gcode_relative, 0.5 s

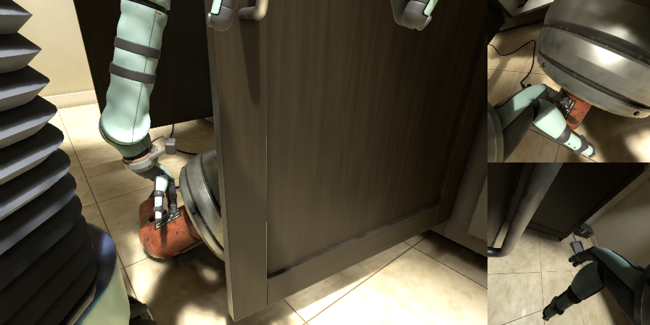R 438 75 500, 0 0 -100, 100 0 0, 81, tips 13 -10 103, 18 89 104, 3 90 105. L 173 365 145, 21 -38 -90, 8 -91 40, 79, tips 13 10 103, 12 -78 106, 2 -84 106. Camera 438 -109 494, -19 89 -42, 98 20 -3

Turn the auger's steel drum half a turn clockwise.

T1 G91 G1 X-0.3 Y0.2 Z-0.2
T2 G91 G1 X22.2 Y15.0 Z0.8 A1.0 B-1.2 C-0.2 S80.6
T2 M100 (index) 3.0 -2.4 -1.0
T2 M100 (middle) 1.4 -4.8 -1.0
